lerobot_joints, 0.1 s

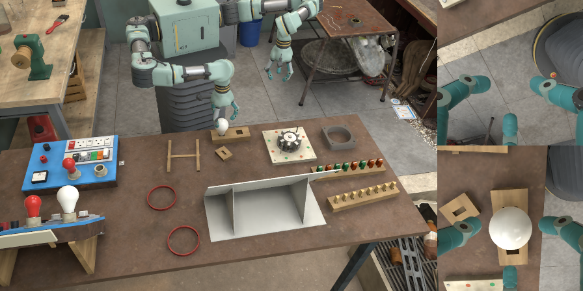R joints 96 15 -96 98 -117 103 98, 470 -11 926, 0 0 -100, -67 74 0, 71, tips 0 -44 147, 38 21 147, -38 22 146. L joints 114 60 -102 122 -112 113 -71, 392 293 1005, -1 1 -100, -10 -100 -1, 50, tips 0 33 147, 29 -16 147, -28 -16 146. Torso joints 323. Base. Camera 1441 -453 1903, -62 28 -73, 40 92 1
{"right_j1.pos": 96.3, "right_j2.pos": 15.1, "right_j3.pos": -95.5, "right_j4.pos": 98.1, "right_j5.pos": -116.9, "right_j6.pos": 103.0, "right_j7.pos": 98.2, "right_grip.pos": 50, "right_thumb_x.pos": 0.0, "right_thumb_y.pos": -43.9, "right_thumb_z.pos": 147.0, "right_index_x.pos": 38.2, "right_index_y.pos": 21.4, "right_index_z.pos": 147.1, "right_middle_x.pos": -37.7, "right_middle_y.pos": 21.7, "right_middle_z.pos": 146.4, "left_j1.pos": 114.4, "left_j2.pos": 60.1, "left_j3.pos": -101.7, "left_j4.pos": 122.5, "left_j5.pos": -111.7, "left_j6.pos": 112.9, "left_j7.pos": -71.3, "left_grip.pos": 35, "left_thumb_x.pos": 0.0, "left_thumb_y.pos": 33.0, "left_thumb_z.pos": 146.8, "left_index_x.pos": 28.6, "left_index_y.pos": -16.5, "left_index_z.pos": 147.0, "left_middle_x.pos": -28.2, "left_middle_y.pos": -16.3, "left_middle_z.pos": 146.3, "t1.pos": 323.3, "forward.pos": 0.0, "left.pos": 0.0, "turn_left.pos": 0.0}

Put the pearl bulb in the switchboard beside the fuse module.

{"right_j1.pos": 93.8, "right_j2.pos": 14.8, "right_j3.pos": -96.8, "right_j4.pos": 97.9, "right_j5.pos": -118.7, "right_j6.pos": 101.2, "right_j7.pos": 99.2, "right_grip.pos": 51, "right_thumb_x.pos": 0.0, "right_thumb_y.pos": -44.1, "right_thumb_z.pos": 147.0, "right_index_x.pos": 38.6, "right_index_y.pos": 21.5, "right_index_z.pos": 147.1, "right_middle_x.pos": -37.9, "right_middle_y.pos": 21.7, "right_middle_z.pos": 146.7, "left_j1.pos": 114.4, "left_j2.pos": 60.1, "left_j3.pos": -101.7, "left_j4.pos": 122.5, "left_j5.pos": -111.7, "left_j6.pos": 112.9, "left_j7.pos": -71.3, "left_grip.pos": 35, "left_thumb_x.pos": 0.0, "left_thumb_y.pos": 32.8, "left_thumb_z.pos": 147.0, "left_index_x.pos": 28.0, "left_index_y.pos": -16.0, "left_index_z.pos": 146.8, "left_middle_x.pos": -28.0, "left_middle_y.pos": -16.2, "left_middle_z.pos": 146.9, "t1.pos": 323.2, "forward.pos": -0.1, "left.pos": -0.2, "turn_left.pos": 0.0}
